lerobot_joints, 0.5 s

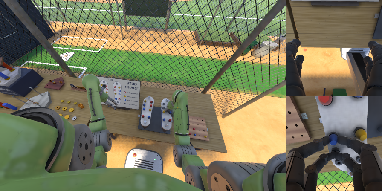R joints -7 -2 20 95 129 134 56, 482 -152 190, 14 -1 -99, 15 99 1, 10, tips 19 -14 143, 18 12 143, -18 5 145, -18 -3 145. L joints 26 -31 78 69 68 -157 132, 393 352 286, 0 0 -100, 0 -100 0, 126, tips 18 74 147, 18 -74 147, -18 -74 147, -18 74 147. Torso joints 822. Base. Camera 96 15 918, 56 10 -82, 18 -98 0
{"right_j1.pos": -7.3, "right_j2.pos": -2.3, "right_j3.pos": 20.0, "right_j4.pos": 95.5, "right_j5.pos": 128.9, "right_j6.pos": 133.5, "right_j7.pos": 56.3, "right_grip.pos": 8, "right_thumb_x.pos": 18.6, "right_thumb_y.pos": -13.9, "right_thumb_z.pos": 143.4, "right_index_x.pos": 18.4, "right_index_y.pos": 11.9, "right_index_z.pos": 142.9, "right_middle_x.pos": -18.4, "right_middle_y.pos": 5.0, "right_middle_z.pos": 144.5, "right_ring_x.pos": -18.4, "right_ring_y.pos": -3.4, "right_ring_z.pos": 145.1, "left_j1.pos": 25.9, "left_j2.pos": -31.0, "left_j3.pos": 77.9, "left_j4.pos": 69.2, "left_j5.pos": 67.6, "left_j6.pos": -156.8, "left_j7.pos": 131.7, "left_grip.pos": 100, "left_thumb_x.pos": 18.4, "left_thumb_y.pos": 74.0, "left_thumb_z.pos": 146.6, "left_index_x.pos": 18.4, "left_index_y.pos": -74.1, "left_index_z.pos": 146.5, "left_middle_x.pos": -18.4, "left_middle_y.pos": -74.1, "left_middle_z.pos": 146.5, "left_ring_x.pos": -18.4, "left_ring_y.pos": 74.1, "left_ring_z.pos": 146.5, "t1.pos": 821.7, "forward.pos": 0.0, "left.pos": 0.0, "turn_left.pos": 0.0}

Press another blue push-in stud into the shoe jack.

{"right_j1.pos": -7.6, "right_j2.pos": -3.6, "right_j3.pos": 21.7, "right_j4.pos": 96.6, "right_j5.pos": 126.6, "right_j6.pos": 136.1, "right_j7.pos": 54.5, "right_grip.pos": 0, "right_thumb_x.pos": 18.3, "right_thumb_y.pos": 32.2, "right_thumb_z.pos": 110.4, "right_index_x.pos": 18.4, "right_index_y.pos": -42.6, "right_index_z.pos": 92.1, "right_middle_x.pos": -18.4, "right_middle_y.pos": -45.8, "right_middle_z.pos": 87.1, "right_ring_x.pos": -18.4, "right_ring_y.pos": 47.6, "right_ring_z.pos": 85.1, "left_j1.pos": 25.9, "left_j2.pos": -31.4, "left_j3.pos": 78.4, "left_j4.pos": 69.2, "left_j5.pos": 67.8, "left_j6.pos": -157.1, "left_j7.pos": 131.9, "left_grip.pos": 100, "left_thumb_x.pos": 18.4, "left_thumb_y.pos": 74.0, "left_thumb_z.pos": 146.6, "left_index_x.pos": 18.4, "left_index_y.pos": -74.1, "left_index_z.pos": 146.5, "left_middle_x.pos": -18.4, "left_middle_y.pos": -74.1, "left_middle_z.pos": 146.5, "left_ring_x.pos": -18.4, "left_ring_y.pos": 74.1, "left_ring_z.pos": 146.5, "t1.pos": 821.1, "forward.pos": 0.0, "left.pos": -0.1, "turn_left.pos": 0.0}
